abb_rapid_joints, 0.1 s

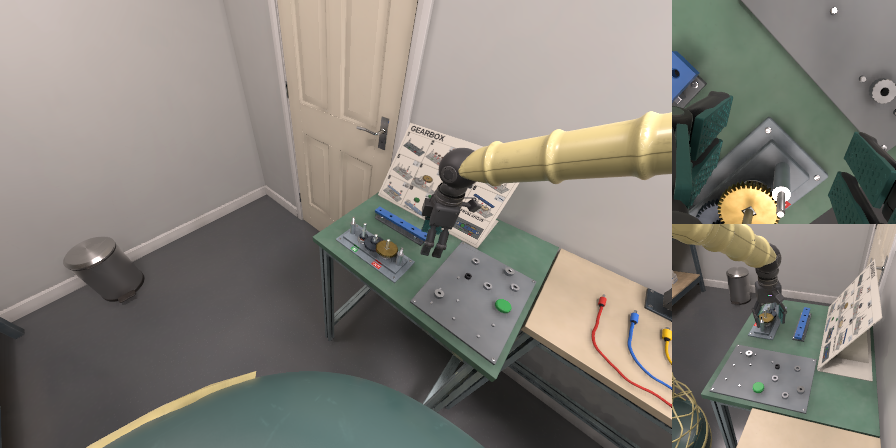R joints 122 7 55 101 -60 -57 -38, 660 147 119, 1 2 -100, -92 -40 -1, 78. Torso joints 655. Camera 115 52 640, 57 45 -69, 63 -78 0
MoveAbsJ [121.9,6.6,54.8,101.2,-59.7,-56.8,-38.1], vmax, fine, tool0;
g_MoveTo 78.1;
Set_torso [654.6];

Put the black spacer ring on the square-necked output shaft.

MoveAbsJ [120.0,11.3,53.4,102.5,-63.5,-57.0,-48.3], vmax, fine, tool0;
Set_torso [655.6];
